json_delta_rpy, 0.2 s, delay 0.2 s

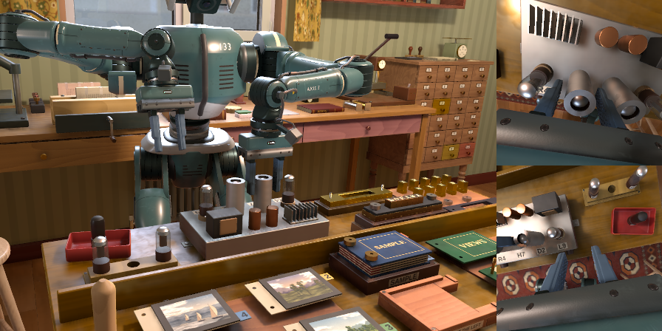R 452 -129 891, 34 6 -94, 18 -98 0, 39. L 474 72 794, 1 0 -100, 17 -99 0, 52. Camera 1402 -241 1142, -92 27 -29, 27 96 4

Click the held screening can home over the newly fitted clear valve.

{"left": {"position": {"x": -2.4, "y": 2.3, "z": 35.4}}}
